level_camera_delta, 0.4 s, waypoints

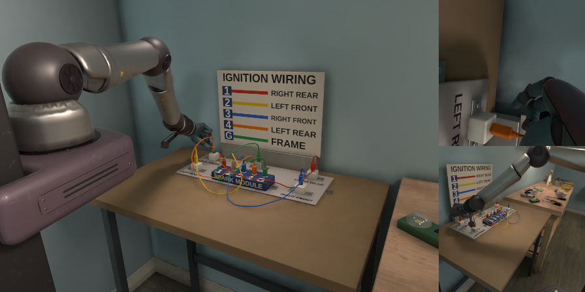R -55 440 1257, 72 69 9, -13 0 99, 49, tips 15 3 124, 15 91 125, 6 43 74, -10 41 65, -22 40 59. Base. Camera 503, -2 33 94, 100 5 0

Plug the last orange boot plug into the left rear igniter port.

R469468490500500500501t500500500i500500500m500500500r500499501l501499501
